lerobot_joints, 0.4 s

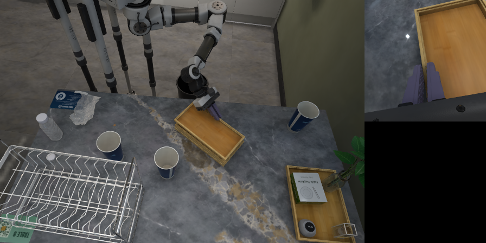R joints -49 94 98 128 141 73 -86, 772 -103 844, 75 -4 -66, -7 -100 -1, 7. Torso joints 545. Base. Camera 978 -682 1704, -30 45 -84, 80 60 4
{"j1.pos": -49.0, "j2.pos": 94.4, "j3.pos": 97.8, "j4.pos": 128.0, "j5.pos": 140.5, "j6.pos": 73.3, "j7.pos": -85.8, "grip.pos": 7, "t1.pos": 545.1, "forward.pos": 0.0, "left.pos": 0.0, "turn_left.pos": 0.0}

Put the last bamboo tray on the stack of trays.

{"j1.pos": -48.3, "j2.pos": 93.1, "j3.pos": 100.4, "j4.pos": 126.1, "j5.pos": 142.9, "j6.pos": 72.0, "j7.pos": -85.9, "grip.pos": 0, "t1.pos": 543.9, "forward.pos": 0.0, "left.pos": 0.0, "turn_left.pos": 0.0}
